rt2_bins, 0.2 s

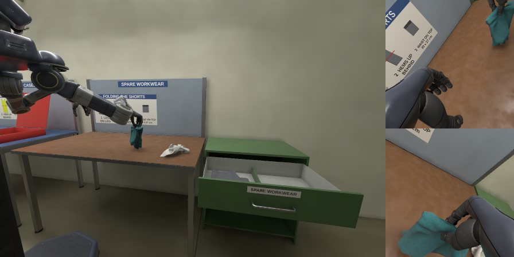R 605 -183 1000, 10 -2 -100, 98 -19 10, 5, tips 16 32 125, 22 51 126, 9 52 126, -13 47 121, -28 49 109. L 425 183 1092, 0 0 -100, -96 26 0, 58, tips 15 -10 124, 21 -83 125, 4 -83 125, -13 -83 122, -28 -86 110. Base. Camera -301 -1017 1199, 92 35 -18, 36 -93 1

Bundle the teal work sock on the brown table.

0 134 136 130 127 122 131 255 128 128 128 128 128 128 128 128 128 128 128 128 128 128 128 128 128 128 128 128 128 101 128 128 128 128 128 128 128 128 128 128 128 128 128 128 128 128 128 128
